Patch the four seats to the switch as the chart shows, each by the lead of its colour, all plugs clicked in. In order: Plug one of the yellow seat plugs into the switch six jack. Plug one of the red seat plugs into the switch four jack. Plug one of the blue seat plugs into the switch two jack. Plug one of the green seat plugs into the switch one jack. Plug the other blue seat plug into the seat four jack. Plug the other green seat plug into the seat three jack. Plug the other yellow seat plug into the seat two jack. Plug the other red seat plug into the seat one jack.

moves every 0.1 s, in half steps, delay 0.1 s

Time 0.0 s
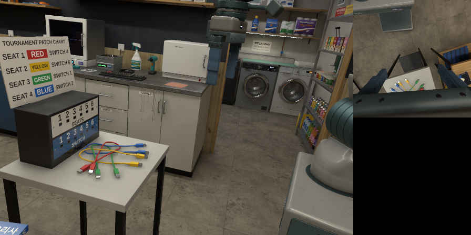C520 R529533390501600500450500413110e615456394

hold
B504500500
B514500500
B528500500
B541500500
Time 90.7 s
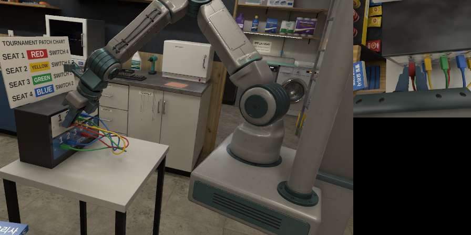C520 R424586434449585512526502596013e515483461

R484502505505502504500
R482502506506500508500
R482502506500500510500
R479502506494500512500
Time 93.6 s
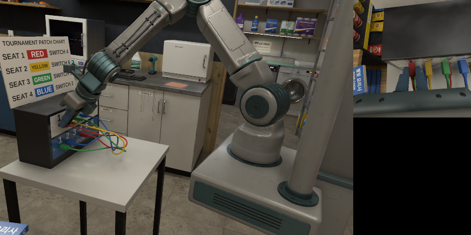C520 R422587434445583512526504596013e514483460

R498498501500500500500
R503498500
hold
R503498500
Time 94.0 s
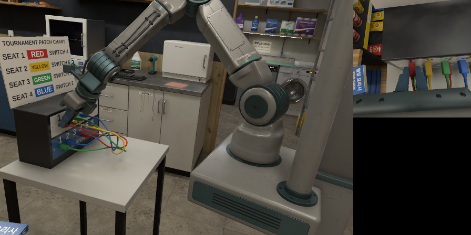C520 R422587434445583512526504596013e515482460

R503500500500500500511
hold
hold
R502498499
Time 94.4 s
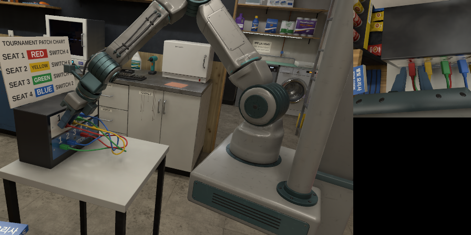C520 R422587434445582512526504596024e515482460

hold
R504494499
R510488500500500500504
R520472497
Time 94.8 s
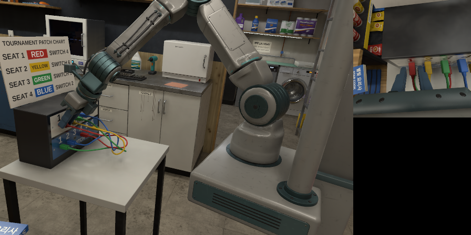C520 R422586434445583512526504596024e515482460

R535456496500500503507
R552440495502500506500
R568428496503500510505
R579418497503500513500e612426439
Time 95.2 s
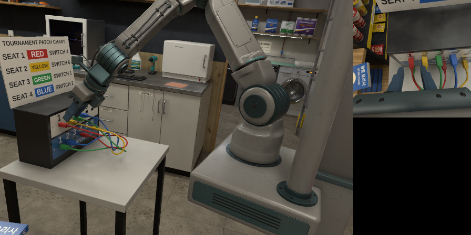C520 R429578433443581512526504597035e524474456

R584416501505500516500
R581426503507500515500
R570438502505500514500
R550458502502500509500
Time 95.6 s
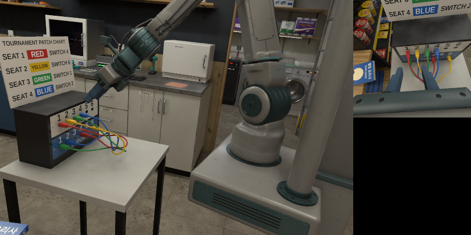C520 R445561433434574514525504597040e548459439

R534474502502500506500
R517490502
R506496501
hold
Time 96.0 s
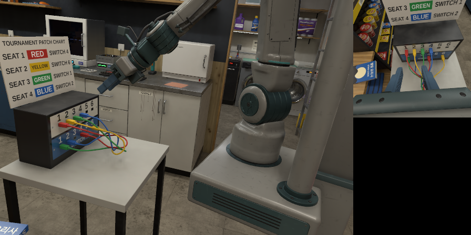C520 R453555434431570516525503597040e561456421

hold
hold
hold
hold
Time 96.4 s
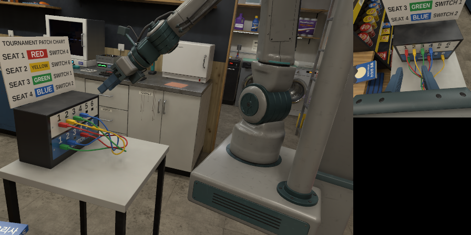C520 R453555434431570516525503597040e561456421

hold
hold
hold
hold
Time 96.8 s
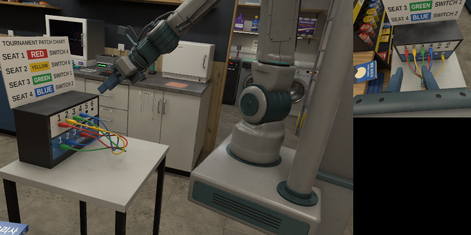C520 R453555434431570516525503597040e561456421

hold
hold
hold
hold
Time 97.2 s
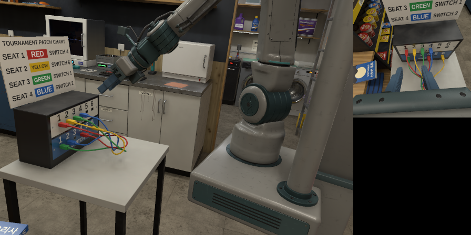C520 R453555434431570516525503597040e561456421

done
